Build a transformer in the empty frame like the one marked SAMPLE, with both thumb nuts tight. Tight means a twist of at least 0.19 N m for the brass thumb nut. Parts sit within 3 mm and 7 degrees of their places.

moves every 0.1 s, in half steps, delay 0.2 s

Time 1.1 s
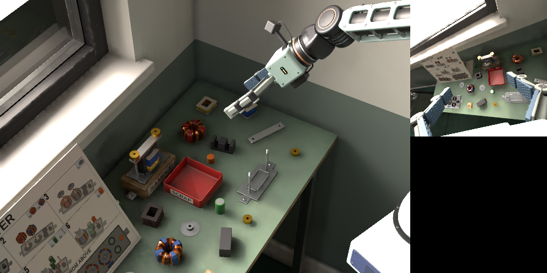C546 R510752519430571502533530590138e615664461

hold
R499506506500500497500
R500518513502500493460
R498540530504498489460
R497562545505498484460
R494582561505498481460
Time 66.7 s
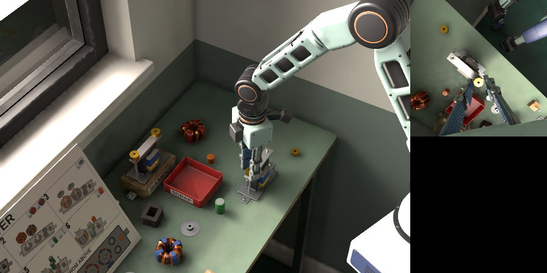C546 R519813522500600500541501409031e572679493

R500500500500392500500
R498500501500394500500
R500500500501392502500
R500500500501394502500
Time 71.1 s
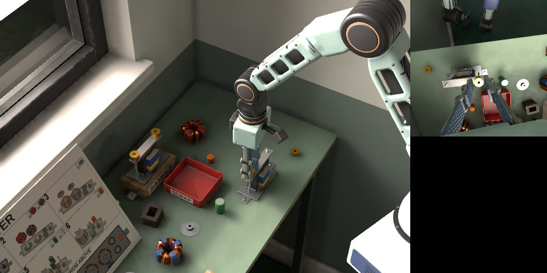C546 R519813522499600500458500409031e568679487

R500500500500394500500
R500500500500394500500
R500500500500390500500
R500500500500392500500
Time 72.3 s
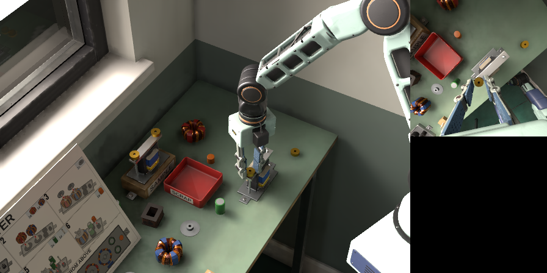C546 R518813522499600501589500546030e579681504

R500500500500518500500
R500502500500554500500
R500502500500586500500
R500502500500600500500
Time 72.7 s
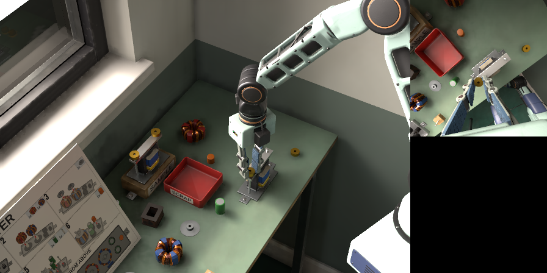C546 R519813522499600501587500549022e580682505

R500502500500600500500
R500502500500602500500
R500502500500602500500
R500502500500600500500
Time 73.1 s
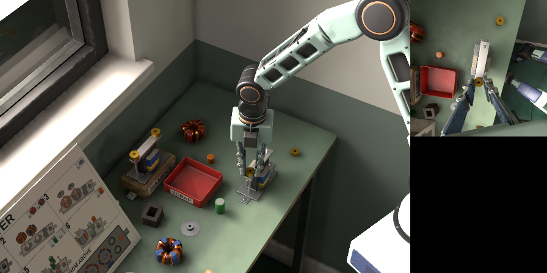C546 R519813522500600501597501476022e576680499

R500502500500602500500
R500502500500600500500
R500502500500602500500
R500502500500600500500
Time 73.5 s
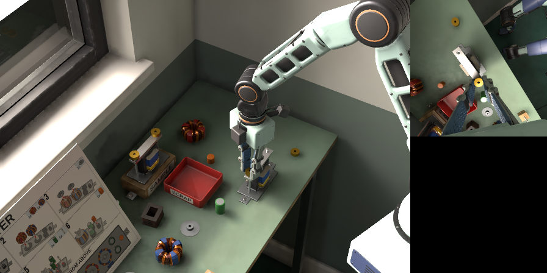C546 R519813522500600501553501415022e573679494

R500502500500600500500
R500502500500602500500
R500502500500602500500
R500502500500602500500e479502473
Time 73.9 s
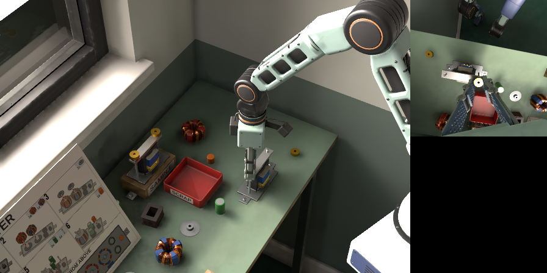C546 R519813522500600501488501401022e569679489

R500504500500600500500
R500504500500602500500
R500504500500602500500
R500504500500600500500
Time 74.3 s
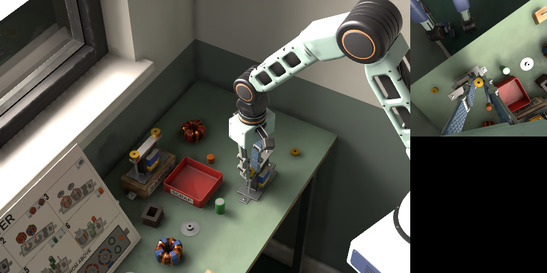C546 R519813522500600500422500437022e565679483

R501504502500602500500
R501504502501604502500
R501504502501602502500
R501504502500602500500
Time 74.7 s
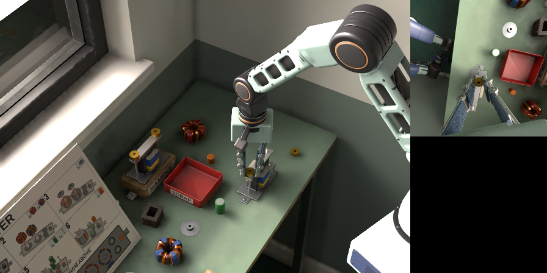C546 R518813521499600500402499519022e562680478

R501504502500602500500
R501504502500602500500
R501504502500602500500
R501504502500602500500e473516465
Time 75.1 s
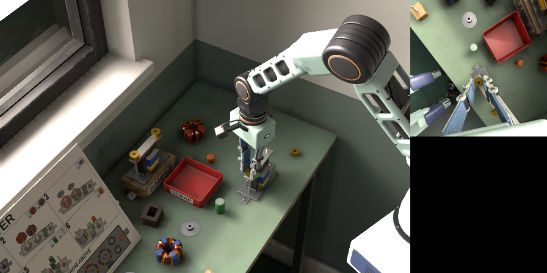C546 R518813521499600500444499583022e558681473

R501504502500594500500
R501504502502558499500
hold
hold
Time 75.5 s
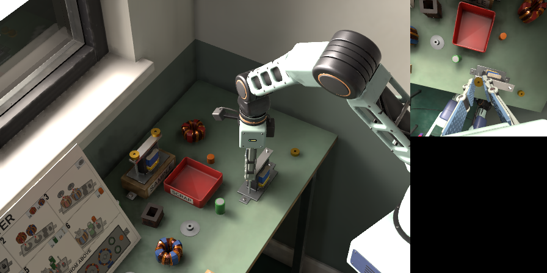C546 R518813522498600501511499599022e554684466

hold
R500500500500500500500
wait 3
R501502502500484500514
R501504502502466499508
R501504502500436497500
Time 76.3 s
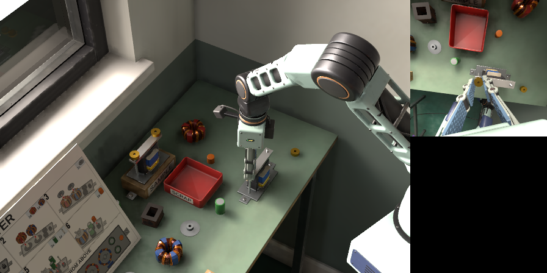C546 R518813521499600501516499599022e553684465

R500500500499408498500
R500498500500394500500
R500500500500392500500
R500500500500392500500
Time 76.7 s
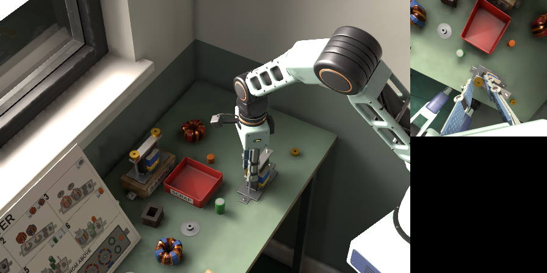C546 R519813522500600501470499595031e555683469

R500500500500392500500
R502500499500392500500
R499500498500394500500
R500500500499392498500
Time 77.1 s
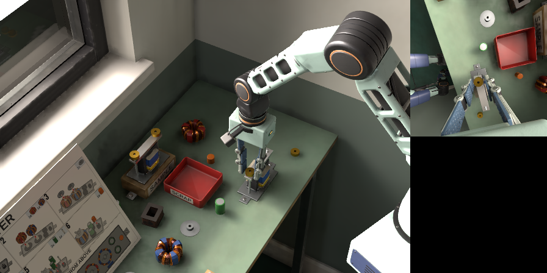C546 R519813522499600501410499543031e560680476

R500500500499394498500
R500500500500396500500
R500498500500394500500
R500498500500392500500
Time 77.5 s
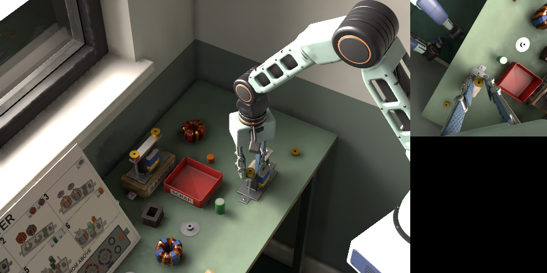C546 R519813522500600501407500463031e564679482

R498500501500394500500
R500502500500396500500
R500500500500394500500e512502521
R500500500500394500500
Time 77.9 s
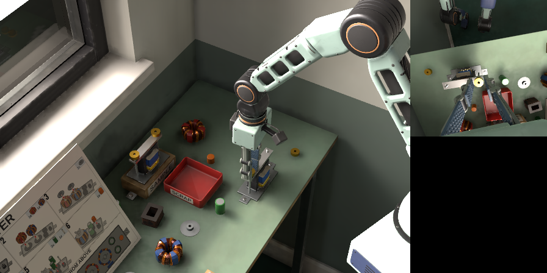C546 R519813522499600501463501407031e568679487

R500500500500394500500
R500500500500394500500
R500500500500394500500
R500500500502394499500
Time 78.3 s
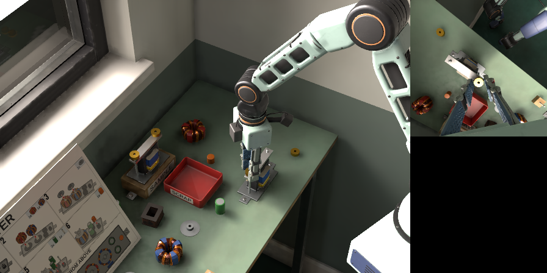C546 R518813522499600501533501406031e571679493

R500500500502394499500
R499500498500394500500
R500500500500392500500
R500500500500394500500
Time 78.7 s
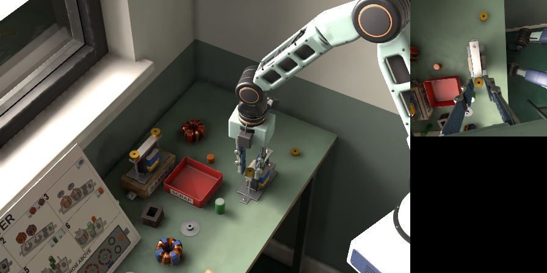C546 R518813522500600501595501468031e575680498

R500500500500400500482
R500500500500430500500
R500500500500466500500
R500500500500494500500
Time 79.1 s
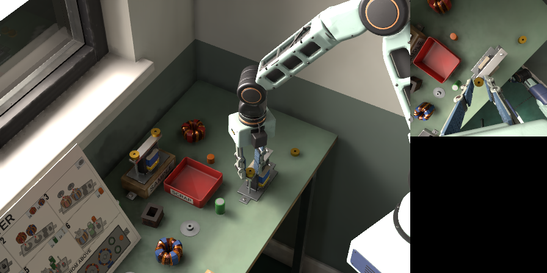C546 R518813522499600501589500546031e579682505

R500500500500518500500
R500500500500556500500e486494478
R500500500500588500500
R500500500500602500500
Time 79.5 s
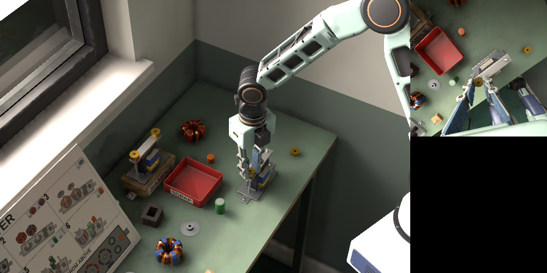C546 R519813522499600501585500553023e580682505

R500500500500604500500
R500500500500602500500
R500500500500602500500
R500502500500604500500
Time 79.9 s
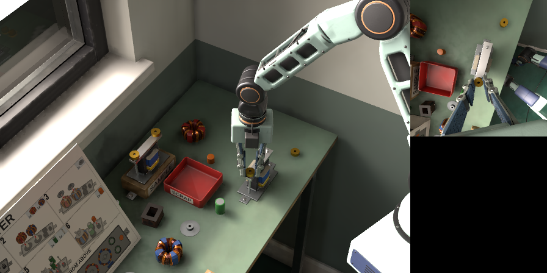C546 R519813522500600501599500484022e576680499

R500502500500604500500
R500502500500606500500
R500502500500604500500
R500502500500602500500
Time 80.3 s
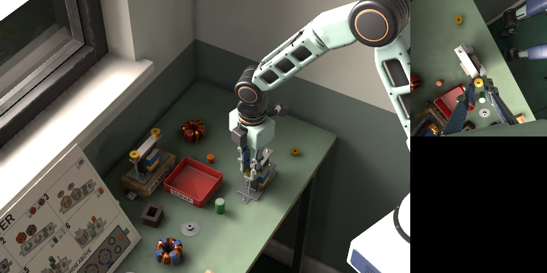C546 R519813522500600501558501419022e572679494

R500502500500604500500
R500502500500606500500
R500502500500604500500
R500502500500602500500
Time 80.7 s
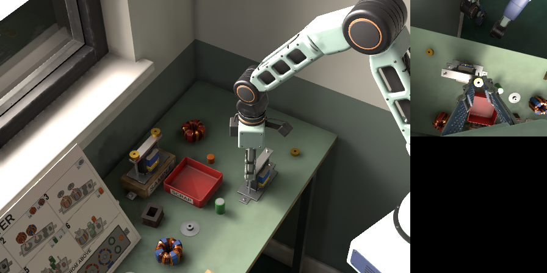C546 R519813522500600500492500400022e568679489

R500502500501602502500
R500502500501604502500
R500502500500602500500e479504470
R500502500500602500500
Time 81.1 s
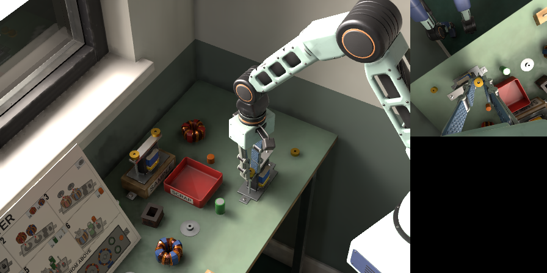C546 R518813522500600500423500436022e565679483

R500502500500602500500
R501502502500606500500
R501502502500604500500
R501502502500604500500
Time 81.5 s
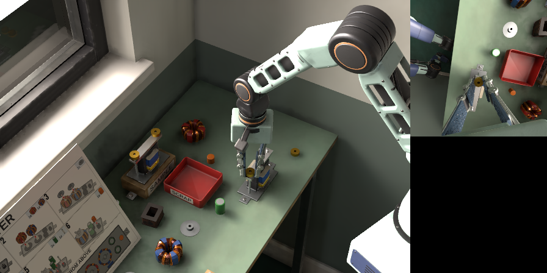C546 R518813522499600500400499509022e561680477

R501502502500602500500
R501502502500604500500
R501504502500604500500
R501504502502606499500
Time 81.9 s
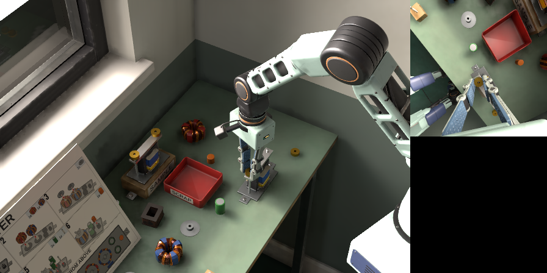C546 R518813522499600500437499577022e557682472

R501504502502596499500
R501502502502560499500
hold
R501502502500502500500
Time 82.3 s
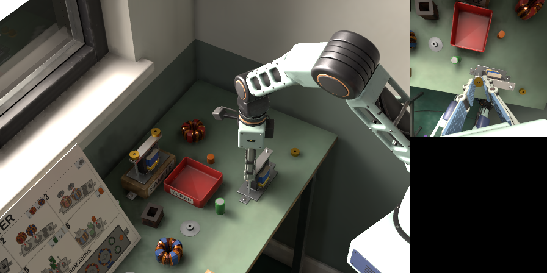C546 R518813522499600500510500599022e553684466

hold
hold
R501502502500500500515
R501502502500500500511
hold
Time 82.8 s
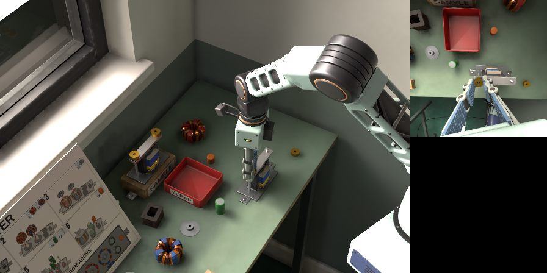C546 R518813522499600501528500596022e552685465

hold
hold
R500486500500498500500
R503472500500494500500
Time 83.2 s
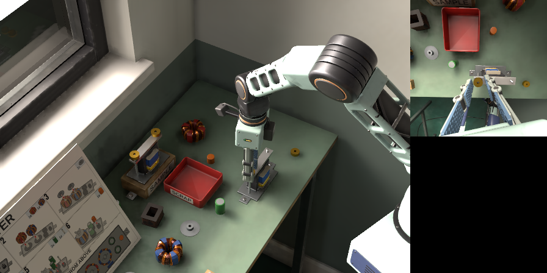C546 R519814522499600501528500596034e552685465

R509464508500478500500
R516466518500460500503e526482507
R529472531500446500500e528482519
R538482539500436500500e529482533
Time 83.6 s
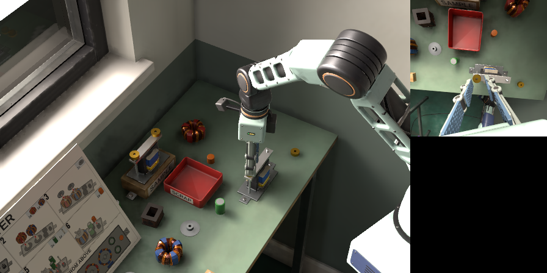C546 R519809522499600501520499598034e555682465

R542492544500434500500
R544500547500434500500
R547508547500434497500
R547512547500432497500
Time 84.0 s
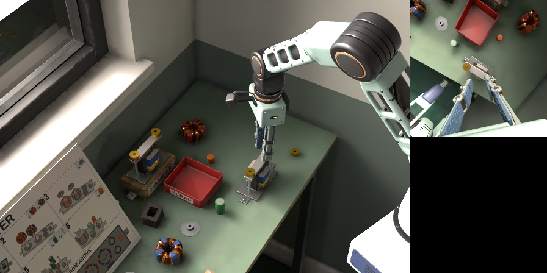C546 R528804532499600501469499595034e562678471

R544518547500432500500
R545522548500434500500
R548530549500432500500
R544534547500434500500
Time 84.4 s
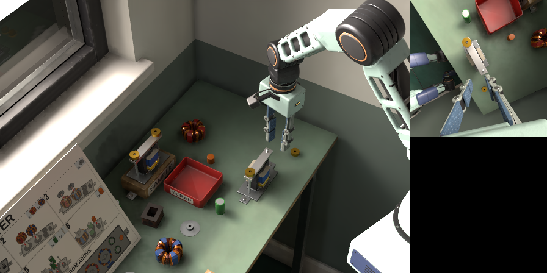C546 R539807542499600500426499567037e565678481

R540542542500436500500
R534550537501440502500
R527554527501452502500
R518550519500464500500
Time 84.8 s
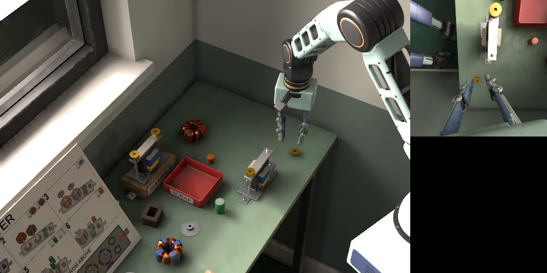C546 R547814551500600500404500529037e568681494

R510540510502474499500
R504524505503488500500
R503512500500496500500
hold
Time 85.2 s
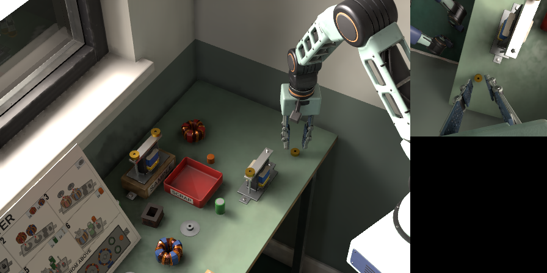C546 R552826556500600500400500499037e568687504

hold
hold
hold
hold
R499508498
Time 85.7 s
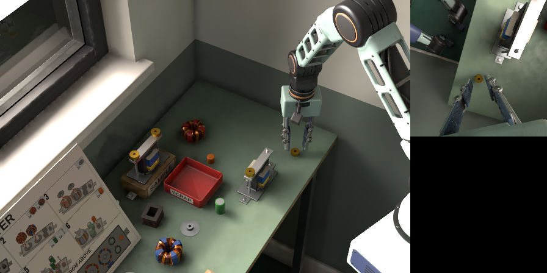C546 R552827556500600500400500498037e568688505

R499516498503500500500
R500522500
R500524500
R500520500
R498512501
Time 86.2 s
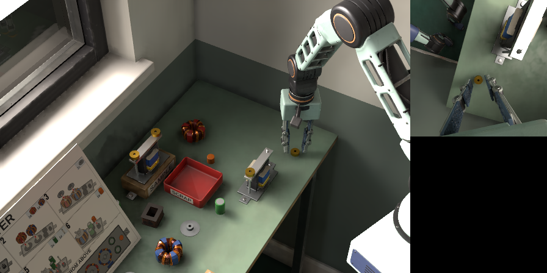C546 R552830556500600501400500498037e567689506

hold
hold
hold
R502500499500500500477
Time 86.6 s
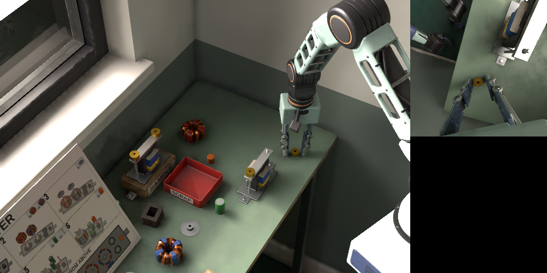C546 R551833556500600501400500498037e566691508

hold
hold
hold
hold
hold
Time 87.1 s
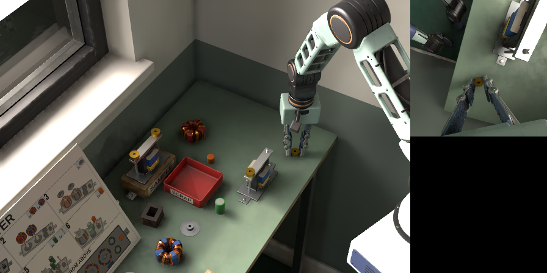C546 R552833556500600501400500498023e566691508

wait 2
R500486500500498500500
R500472500500492500500
R495458497500476500500
R488452491500458500500
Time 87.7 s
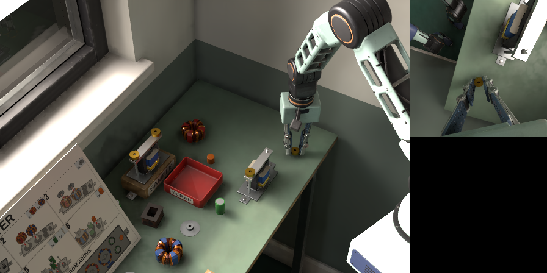C546 R551831556500600501400500496023e567690507

R483450488500444500500
R479456486500440500500
R475460484499436498500
R474464483499436498500
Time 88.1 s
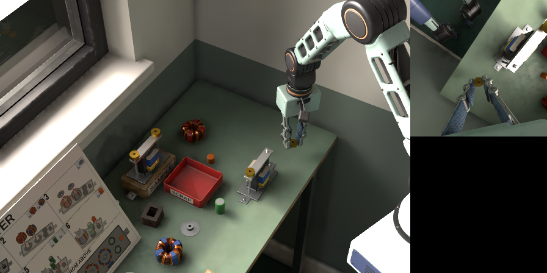C546 R549821554499600502407500463023e571684502

R474468483500436500500
R475470481500436500500
R475474481500436500500
R474476483498436501500
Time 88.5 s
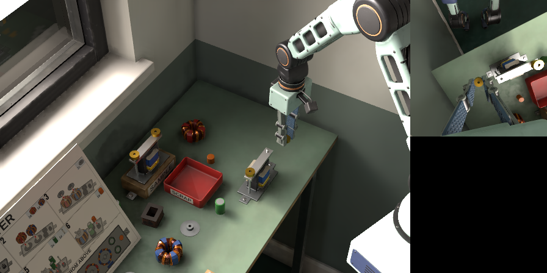C546 R543813550499600501436501423023e576680499

R474480483498438501500
R474482483500436500500
R475484481500436500500
R476488483500440500500
